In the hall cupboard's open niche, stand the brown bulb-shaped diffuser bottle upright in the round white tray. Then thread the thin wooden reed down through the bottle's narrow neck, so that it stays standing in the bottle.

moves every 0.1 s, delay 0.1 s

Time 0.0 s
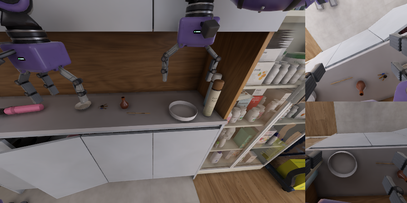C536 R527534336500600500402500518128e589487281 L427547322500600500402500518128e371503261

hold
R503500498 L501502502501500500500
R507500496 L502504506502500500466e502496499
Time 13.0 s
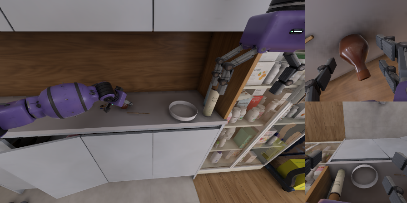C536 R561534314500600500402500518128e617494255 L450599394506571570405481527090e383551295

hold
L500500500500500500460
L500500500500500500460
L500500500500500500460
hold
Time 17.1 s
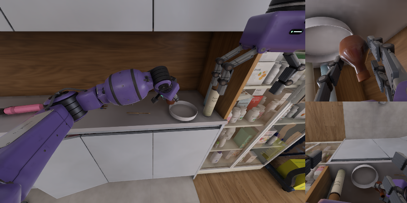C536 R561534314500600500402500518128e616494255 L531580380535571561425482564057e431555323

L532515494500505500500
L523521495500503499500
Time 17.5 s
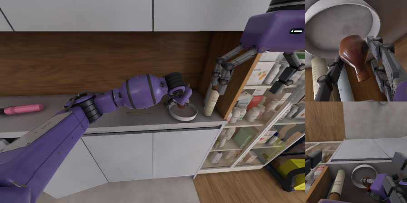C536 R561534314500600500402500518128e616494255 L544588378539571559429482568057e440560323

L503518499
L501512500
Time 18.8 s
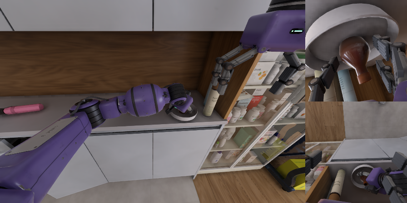C536 R561534314500600500402500518128e616494255 L546596378539571559429482568086e440563323

L499498498
L497495496
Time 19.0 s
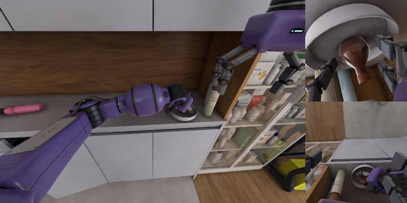C535 R561534314500600500402500518128e617494255 L546596377539571559429482568086e440563323

L494490492
L491484487
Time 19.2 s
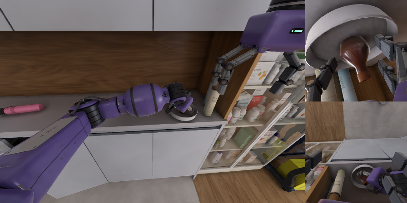C536 R561534314500600500402500518128e616494255 L545594376539571559429482568086e438562323

L487479483
L484475480500501501500
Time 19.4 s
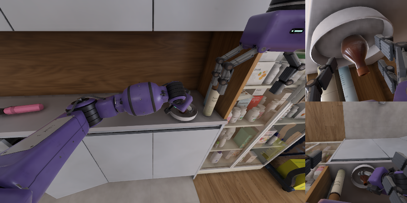C536 R561534314500600500402500518128e617494255 L542590373539571559429482568086e436560323

L478476481498503503460
L472481486496505505460
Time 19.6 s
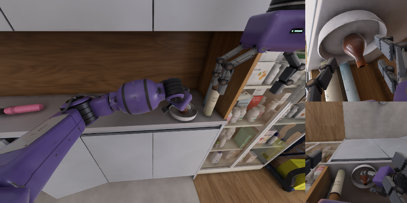C535 R561534314500600500402500518128e616494255 L538585368539571559430481569086e431557323

L464488494494508507460
L457495501493511510500
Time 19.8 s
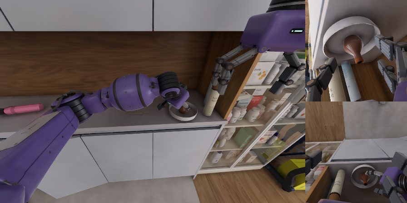C535 R561534314500600500402500518128e617494255 L532581366538575554434481573086e425554322

L452500506491513512500
L449504509490514513465e469480490
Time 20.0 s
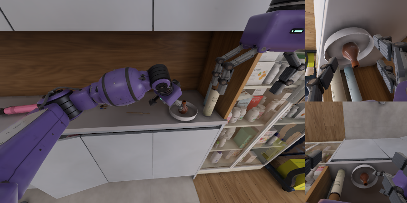C535 R561534314500600500402500518128e617494255 L522581366536581547443480580067e417550319

L447505511490514514500
L447504511490514514500
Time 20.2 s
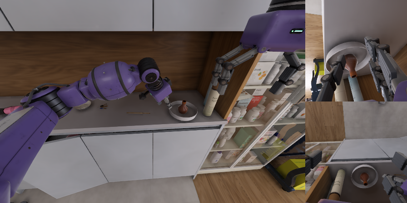C536 R561534314500600500402500518128e617494255 L510582368533587537454481587045e411546317

L448504510490514514500
L448505510491514514500
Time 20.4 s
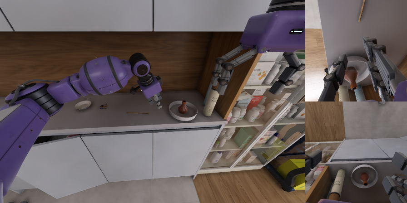C535 R561534314500600500402500518128e617494255 L498582371527593526466484593041e408543316

L448505510491515514500
L448504510491514514500
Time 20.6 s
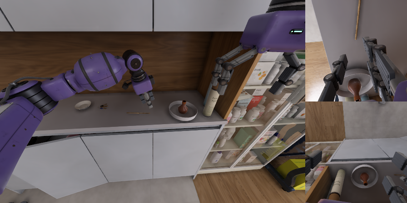C536 R561534314500600500402500518128e617494255 L487584373519597517478487597040e407541315

L453504510492513513500
L460504508493511511500
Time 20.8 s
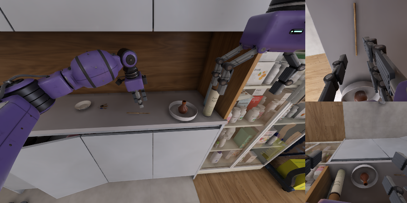C536 R561534314500600500402500518128e617494255 L475584375511599508490493599040e407540315

L469503506495508508500e501492501
L480502504497505506500
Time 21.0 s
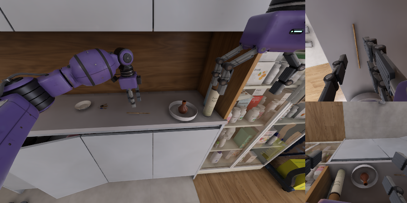C536 R561534314500600500402500518128e617494255 L467585376505600502498498600040e407538315

L489501502498503504500
hold
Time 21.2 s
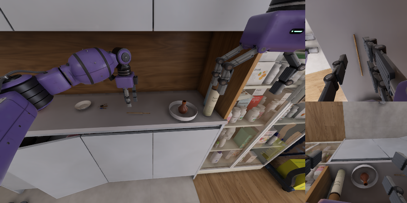C535 R561534314500600500402500518128e617494255 L463586377501600500501500600041e407538315

hold
L500500500
